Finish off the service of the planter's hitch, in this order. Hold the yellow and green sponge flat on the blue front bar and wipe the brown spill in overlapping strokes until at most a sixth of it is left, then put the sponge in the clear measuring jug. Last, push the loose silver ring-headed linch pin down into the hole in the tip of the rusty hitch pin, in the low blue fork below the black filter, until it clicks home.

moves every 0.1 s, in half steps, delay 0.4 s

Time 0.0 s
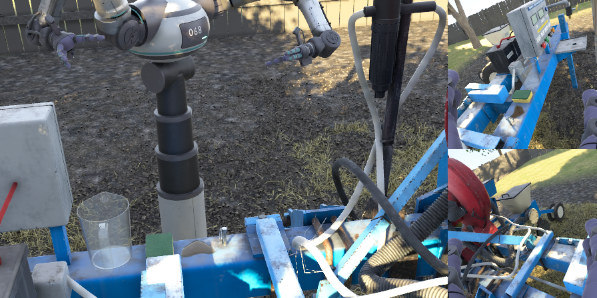C526 R421577542571507430432533435083t500450596i508549597m492549597e421528571 L533608608416507447454543578083t500550596i508451597m492451597e545568665

hold
R505502488504504504500t500504500i500496500m500496500
R512508469509508510500t500505500i500495500m500495500
R521516449515512517500
R529524433515514517500t500503500i500499500m500499500
R538538428515514517500t500512502i500491502m500491502
R546550430515514517500t500500499i500499500m500499500
R551562439515514517500t500504501i500496501m500496501
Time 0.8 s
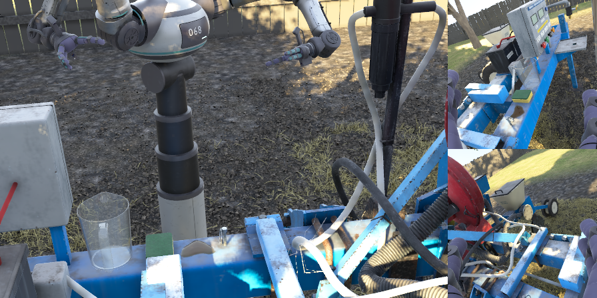C526 R422578537567514427428532439079t500454596i508545597m492545597e425528570 L533608608416507447454543578083t500550596i508451597m492451597e545568665

R557572451515514517500t500515501i500487501m500487501
R556578465515514519500t500502500i500499500m500499500e565540477
R555584479515514519500t500511500i500492500m500492500e567546481
R552588493515514517500t500489498i500508498m500508498e565550485
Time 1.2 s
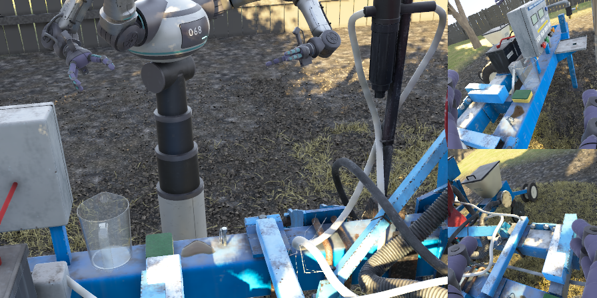C526 R431588522557530424418529450069t500460597i508540598m492540598e439531566 L533608608416507447454543578083t500550596i508451597m492451597e545568665

R550590503515512517500e563552491
R545592512515512517500e560556495
R543594518515514517500i500504499m500504499e560560501
R537594524515514517500e560562507
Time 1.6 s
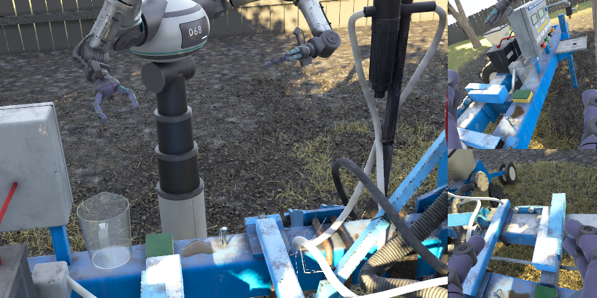C526 R443606515544546423410522462055t500468598i508534598m492534598e452539561 L533608608416507447454543578083t500550596i508451597m492451597e545568665

R533594530517514517500e553566513
R528594535515514517500e551566519
R522594539515514517500e547566522
R516594541513512515500e537572520
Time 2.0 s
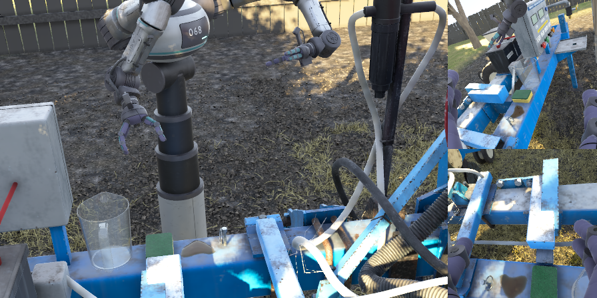C526 R451623517532558425405515472073t500458596i508541597m492541597e466551560 L533608608416507447454542578083t500550596i508451597m492451597e545568665

R512594543511510513500e531576522
R504586540508506508500e523574519
R500574536e511572515
R496558530e503562510
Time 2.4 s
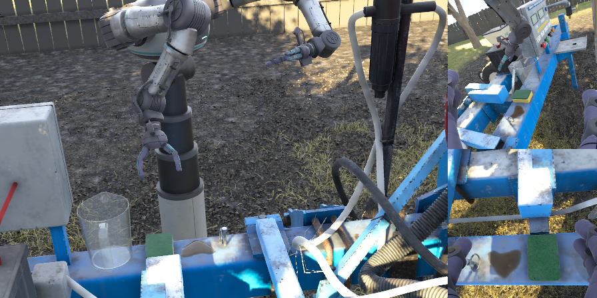C526 R458647526514571431401504484074t500457596i508542597m492542597e477566564 L533608608416507447454543578083t500550596i508451597m492451597e545568665

R495544524500500500500e502544508
R495528516e500526504
Re500514504
hold
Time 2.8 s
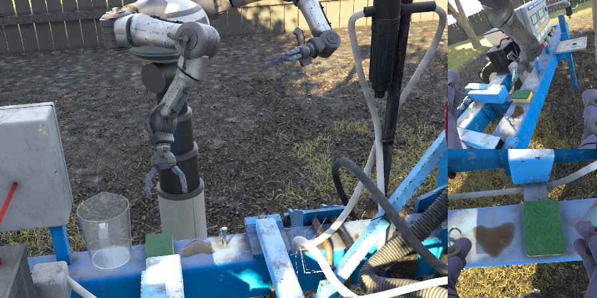C526 R459664534508574433401500488074t500457596i508542597m492542597e481582567 L533608608416507447454543578083t500550596i508451597m492451597e545568665

hold
hold
hold
hold
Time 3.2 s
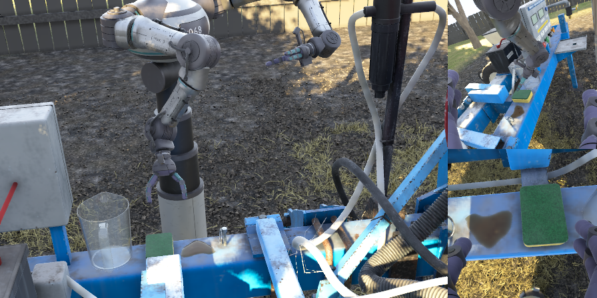C526 R458669537508574433401500488074t500457596i508542597m492542597e481589569 L533608608416507447454543578083t500550596i508451597m492451597e545568665

hold
R493508480
R484520459
R477538447
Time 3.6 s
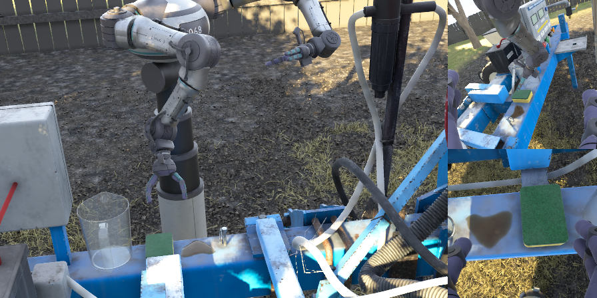C526 R458669537508574433401500488074t500457596i508542597m492542597e482589569 L533608608416507447454543578083t500550596i508451597m492451597e545568665

R477552443
R482566453
R490572467
R495564482e474560507
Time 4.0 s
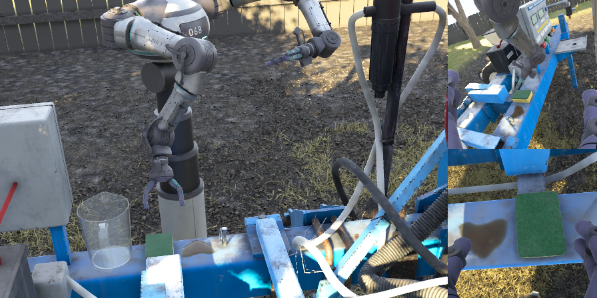C526 R456672531508574433401500488074t500457596i508542597m492542597e479591566 L533608608416507447454543578083t500550596i508451597m492451597e545568665

R498552492
R500540498
R500530500
R500518500
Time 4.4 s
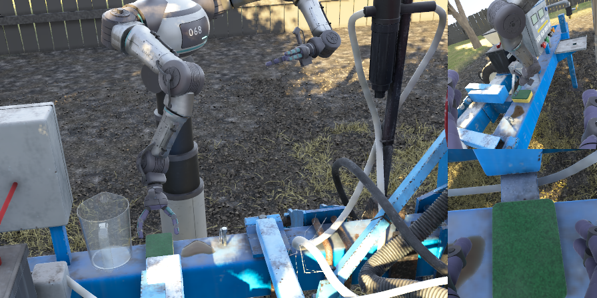C526 R452686522508574433401500488074t500457596i508542597m492542597e471602561 L533608608416507447454542578083t500550596i508451597m492451597e545568665

hold
R500500500500502500500
hold
hold
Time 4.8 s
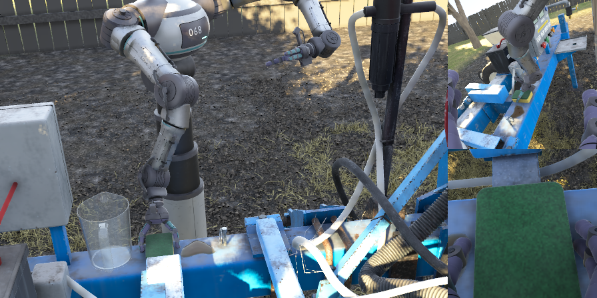C526 R452694521508574433401500488074t500457596i508542597m492542597e467611563 L533608608416507447454543578083t500550596i508451597m492451597e545568665

Rt500502500i500498500m500498500
Rt500506500i500495500m500495500
Rt500509500i500492500m500492500
Rt500511500i500489500m500489500
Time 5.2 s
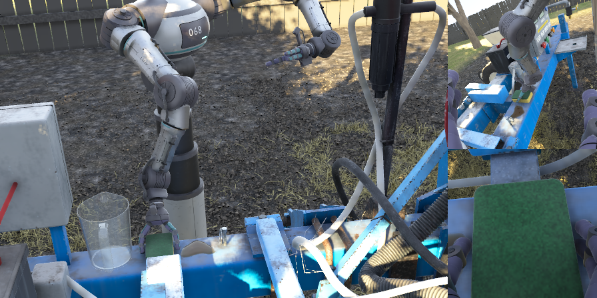C526 R452695521507574433401500489074t500457596i508542597m492542597e467612563 L533608608416507447454543578083t500550596i508451597m492451597e545568665

Rt500502500i500498500m500498500
Rt500506501i500495501m500494501
Rt500512500i500491500m500489500
Rt500515499i500488500m500487500
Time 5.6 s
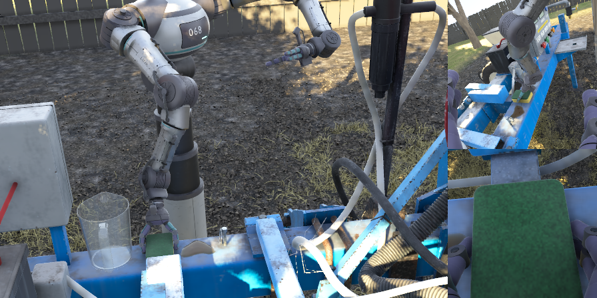C526 R452695521507574433401500489063t500463596i508536597m492537597e467612563 L533608608416507447454543578083t500550596i508451597m492451597e545568665

Rt500514498i500489499m500488499
Rt500513498i500489499m500488499
Rt500512498i500490499m500488499
Rt500512498i500490499m500488499
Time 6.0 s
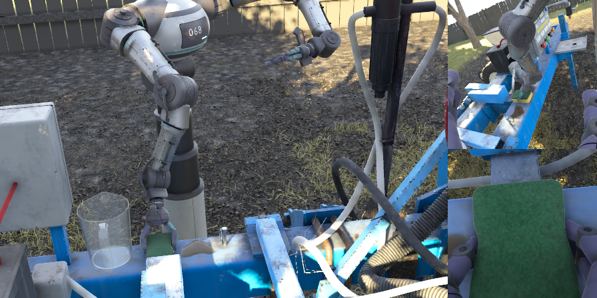C526 R452695521507574433401500489053t500468597i508531597m492532597e467612563 L533608608416507447454543578083t500550596i508451597m492451597e545568665

Rt500510499
R502502502t500507499i500493499m500491499
R504504502t500505499i500495499m500493499
R508502508500498500500t500504499m500494499
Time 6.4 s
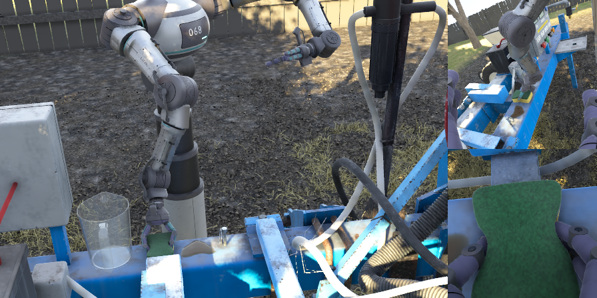C526 R453695521507574433401500489040t500474596i508525597m492527597e467612563 L533608608416507447454543578083t500550596i508451597m492451597e545568665

R511500517t500503500i500497500m500495500
R521500519500496500500t500503500
R533500520500496500500t500503500i500497500m500495500
R545500516500494500500
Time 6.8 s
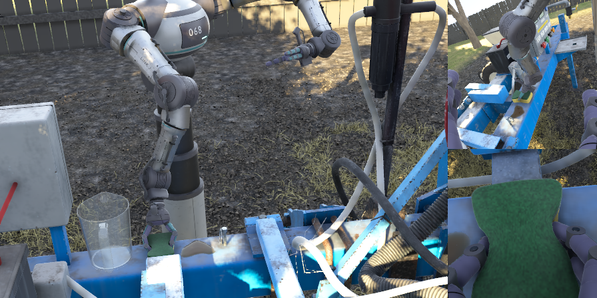C526 R453695522507574433401500489038t500475596i508524597m492526597e467612563 L533608608416507447454543578083t500550596i508451597m492451597e545568665

R553502515500492500500t500503500i500497500m500495500
R558500511500492500500
R556500509500494500500
R550500507500494498500e515500521
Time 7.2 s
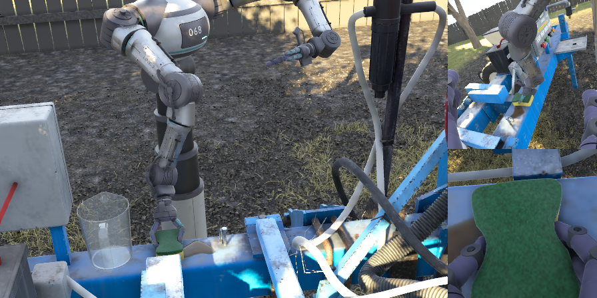C526 R458695526509574434401500486043t500472596i508525597m492527597e469611566 L533608608416507447454543578083t500550596i508451597m492451597e545568665

R542500504502494498500
R526500493
R511500483
R489500481498502500500
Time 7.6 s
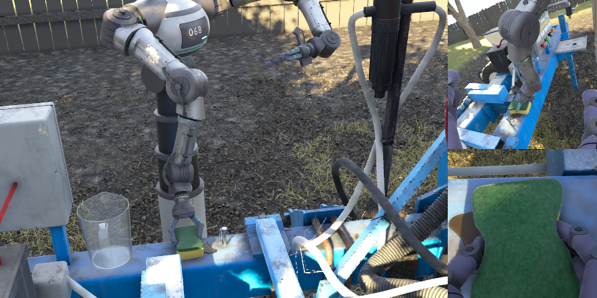C526 R470695528512574434402500481045t500471596i508526597m492528597e473610570 L533608608416507447454543578083t500550596i508451597m492451597e545568665

R469500486500504500500
R448502489500506500500m500495499
R440500489500508500500
R444500491500508500500
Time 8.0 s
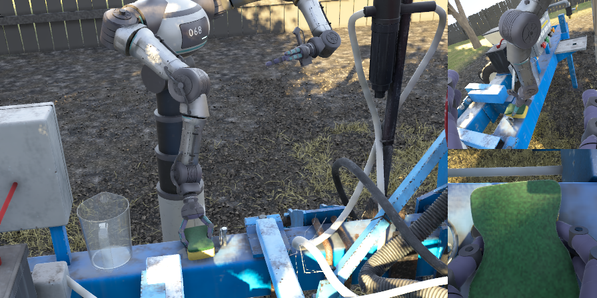C526 R475695526514574435402500479045t500470596i508526597m492528597e474610571 L533608608416507447454543578083t500550596i508451597m492451597e545568665

R454500494500506500500
R470500504
R487500513
R511500515
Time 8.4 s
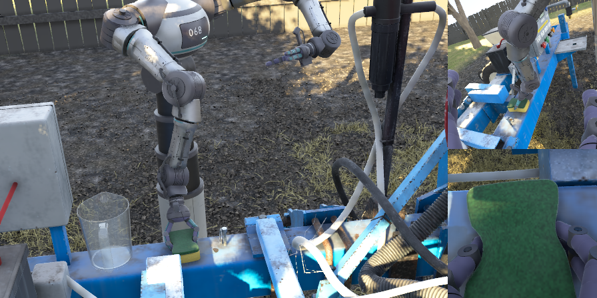C526 R464695524511574434401500484046t500469596i508526597m492527597e471611567 L533608608416507447454543578083t500550596i508451597m492451597e545568665

R531500512500496500500e517500521
R550500511500492500500
R558500511500492500500
R556500509500494500500
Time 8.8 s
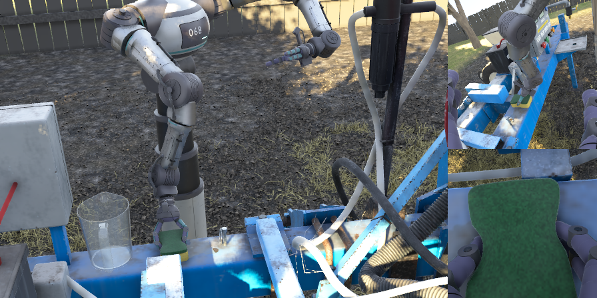C526 R460695525510574434401500485046t500470596i508526597m492527597e469611565 L533608608416507447454543578083t500550596i508451597m492451597e545568665

R546500506500494500500
R528500497
R512500491
R489500489500502500500
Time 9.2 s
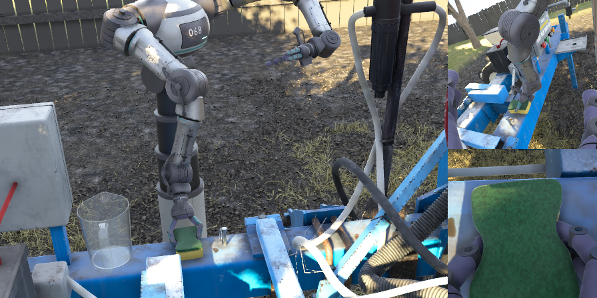C526 R470695527513574434402500481046t500470596i508526597m492528597e473610569 L533608608416507447454543578083t500550596i508451597m492451597e545568665

R466500490500504500500
R450500491500506500500
R440500491500508500500
R444500491500508500500
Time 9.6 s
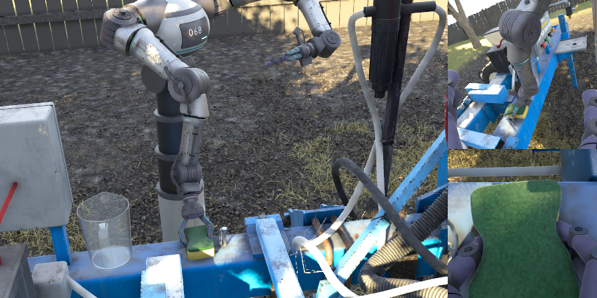C526 R475695527514574435402500479046t500470596i508526597m492528597e474610571 L533608608416507447454543578083t500550596i508451597m492451597e545568665

R456502494500506500500
R474502499
R490500499
hold
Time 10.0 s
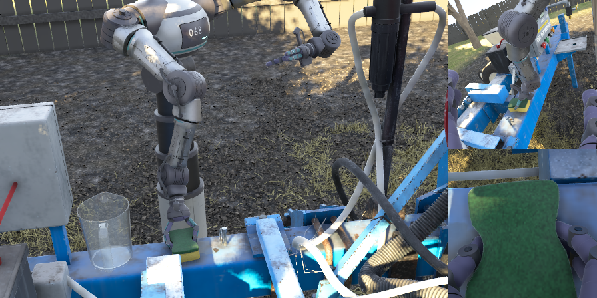C526 R466695525512574434402500483046t500470596i508526597m492528597e472610567 L533608608416507447454543578083t500550596i508451597m492451597e545568665

hold
R498482500
R496460502e520468497
R498442504496500500500
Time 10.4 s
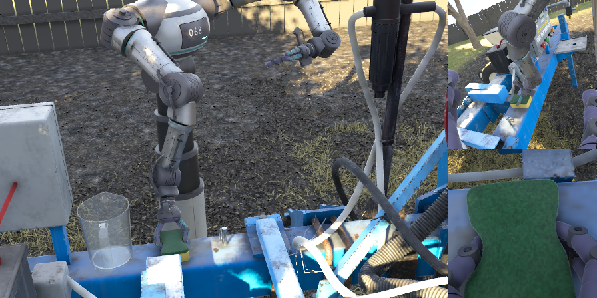C526 R460695524510574434401500485046t500469596i508526597m492527597e469611565 L533608608416507447454543578083t500550596i508451597m492451597e545568665

R498428506492500500500
R494412508486500497500
R490400507480502497500e531436512
R482394507478502497500e527442515
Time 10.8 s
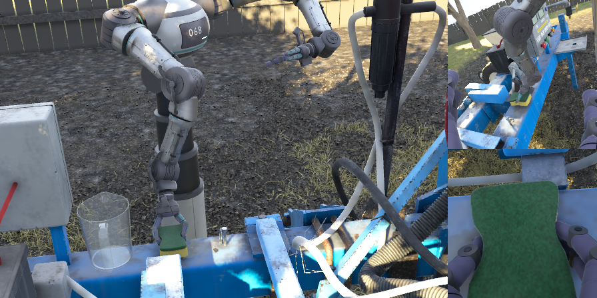C526 R459690524510574434401500485046t500470596i508526597m492528597e471607564 L533608608416507447454543578083t500550596i508451597m492451597e545568665

R472396507478500497500
R458406504478500497500
R442416499478502499500
R420438492478502499500e479510473
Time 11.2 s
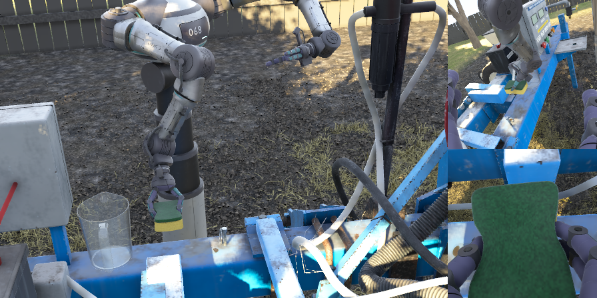C526 R458670526511566426401500486046t500470596i508526597m492528597e478595565 L533608608416507447454543578083t500550596i508451597m492451597e545568665

R407462485478502497500e462544462
R403486479478502497500e448564457
R409502475478500497500e438570461
R425512478478500497500
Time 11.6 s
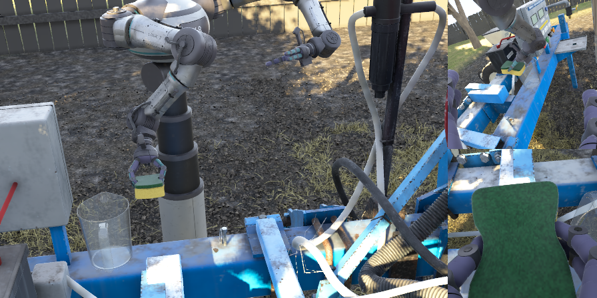C526 R449652526511555417401500486046t500470596i508526597m492528597e479586565 L533608608416507447454543578083t500550596i508451597m492451597e545568665

R443512483480502497500
R468508492486502499500
R490502497
hold
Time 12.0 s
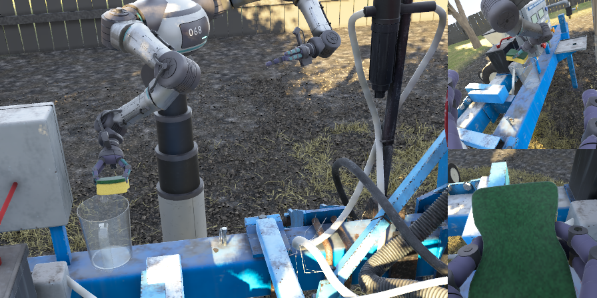C526 R428648521512539408401500487046t500470596i508526597m492528597e469597556 L533608608416507447454543578083t500550596i508451597m492451597e545568665

R500500500
R500502500
R500516500
R500530500
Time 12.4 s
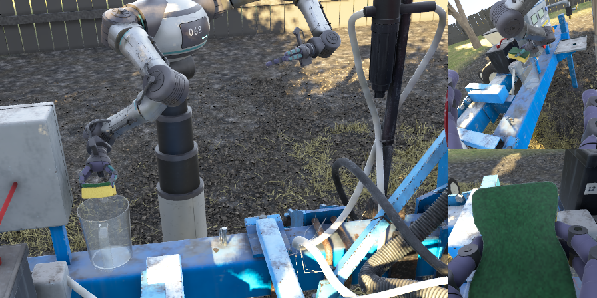C526 R422649520511531406401500488046t500470596i508526597m492528597e462604554 L533608608416507447454543578083t500550596i508451597m492451597e545568665

R500542502
R500546502
R500542500502500498500
R498532500
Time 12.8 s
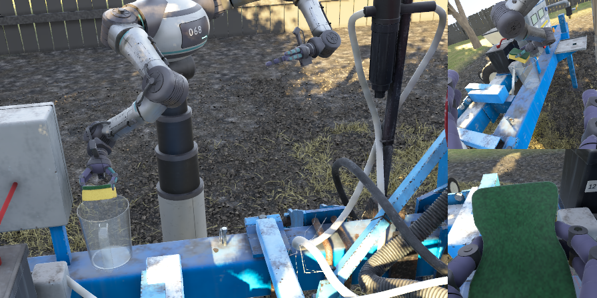C526 R422652519511531406401500488046t500470596i508526597m492528597e462605554 L533608608416507447454543578083t500550596i508451597m492451597e545568665

R498518500
Re502508506
hold
hold
